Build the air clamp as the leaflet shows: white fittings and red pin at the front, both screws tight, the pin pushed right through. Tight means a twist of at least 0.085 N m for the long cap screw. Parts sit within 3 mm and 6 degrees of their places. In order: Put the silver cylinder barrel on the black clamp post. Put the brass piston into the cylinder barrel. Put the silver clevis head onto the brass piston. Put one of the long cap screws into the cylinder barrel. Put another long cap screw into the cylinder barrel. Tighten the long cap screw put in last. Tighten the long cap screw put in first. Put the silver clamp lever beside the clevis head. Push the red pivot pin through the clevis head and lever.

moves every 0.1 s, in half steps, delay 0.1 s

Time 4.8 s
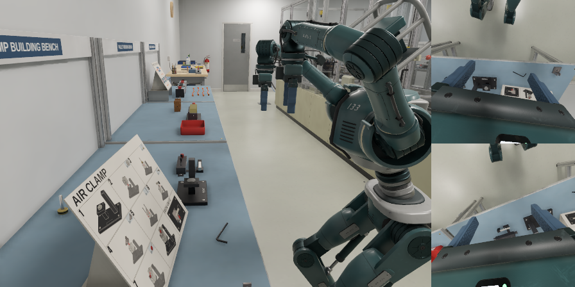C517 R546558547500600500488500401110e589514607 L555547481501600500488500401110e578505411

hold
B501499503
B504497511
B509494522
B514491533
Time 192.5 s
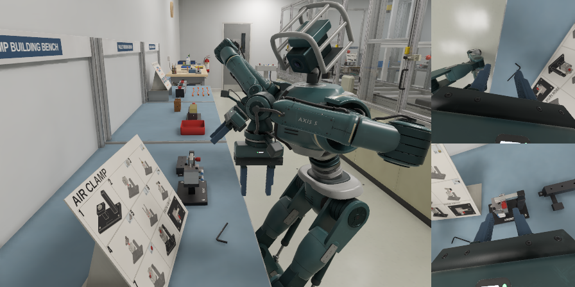C517 R497579508430571497496500600040e511506572 L526589424500600500400500495050e596547401

hold
hold
hold
hold
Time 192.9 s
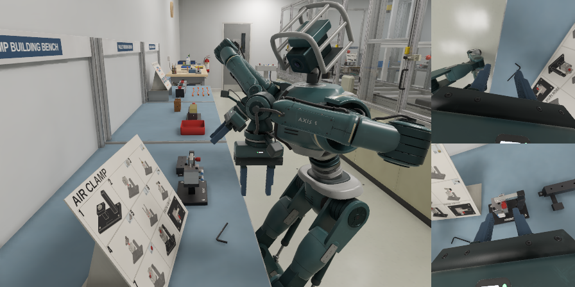C517 R497579508430571497496500600040e511506572 L526589424500600500400500495050e596547401

hold
hold
hold
hold
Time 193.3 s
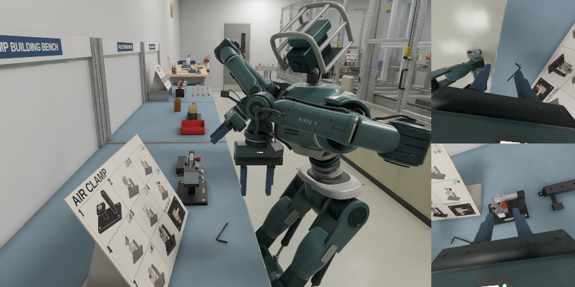C517 R497579508430571497496500600040e511506572 L526589424500600500400500495050e596547401

done
